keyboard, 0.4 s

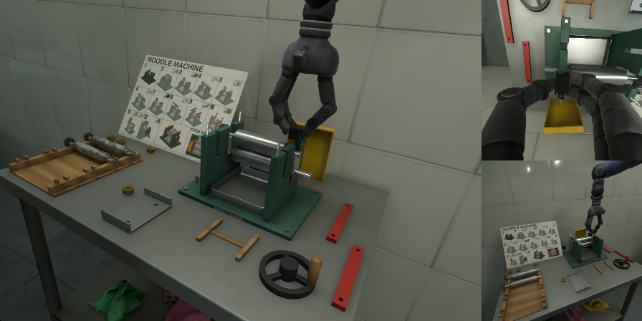R 142 188 616, 0 100 0, -86 0 51, 18, tips 0 -21 176, 15 20 178, -15 19 178. Camera 1193, 4 42 91, 100 -8 0

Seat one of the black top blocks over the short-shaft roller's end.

> f9 w2 i1 q2 j1 x15
